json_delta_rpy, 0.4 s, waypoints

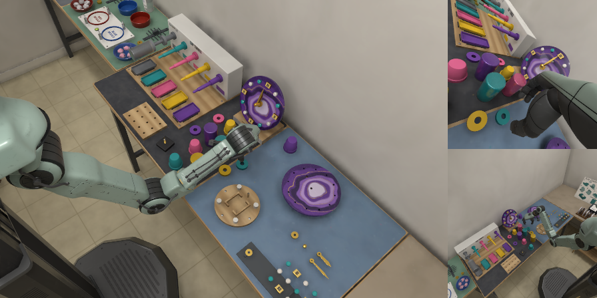R 674 -82 113, 5 -6 -100, 79 61 0, 58, tips 20 18 149, 31 95 150, 8 95 150, -13 48 80. Base. Camera 131 -614 1210, 36 44 -82, 78 -63 1

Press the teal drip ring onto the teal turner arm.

{"arm": {"position": {"x": -0.7, "y": 0.0, "z": -52.0}, "thumb": {"thumb_x": 0.0, "thumb_y": 0.1, "thumb_z": 0.0}, "index": {"index_x": 0.0, "index_y": 0.2, "index_z": 0.0}, "middle": {"middle_x": 0.0, "middle_y": 0.2, "middle_z": 0.0}, "ring": {"ring_x": 0.0, "ring_y": 0.0, "ring_z": -0.7}}, "base": {"forward": -0.1, "left": 0.0, "turn_left": 0.0}}
